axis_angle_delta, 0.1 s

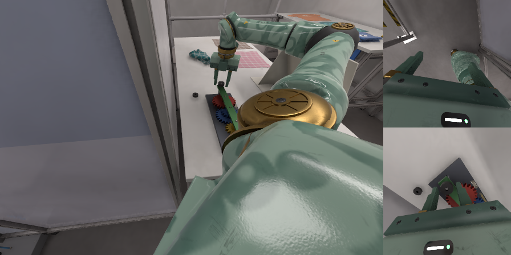R 294 -648 940, 0 -2 -100, -99 -14 0, 42. L 409 389 999, 1 0 -100, 0 -100 0, 110. Base. Head -62 48. Camera 141 -70 1281, 31 -59 -74, -88 -47 0

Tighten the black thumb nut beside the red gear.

right position: -0.1 0.0 -0.1; rotation: 0.01 0.06 1.00 10.5
left position: 0.0 0.0 0.0
base: 0.0 0.0 0.0
